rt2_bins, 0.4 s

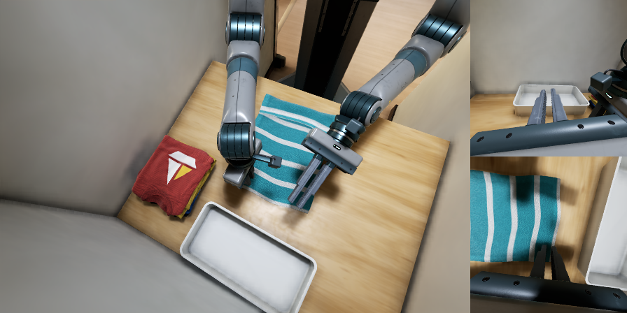R 630 -129 72, 6 4 -100, 99 -15 5, 13. L 676 16 204, 91 -32 -26, -26 -93 24, 13. Camera 789 -23 812, -27 -21 -94, -31 94 -12

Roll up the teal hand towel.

0 128 128 128 128 128 128 229 143 139 91 192 155 116 229
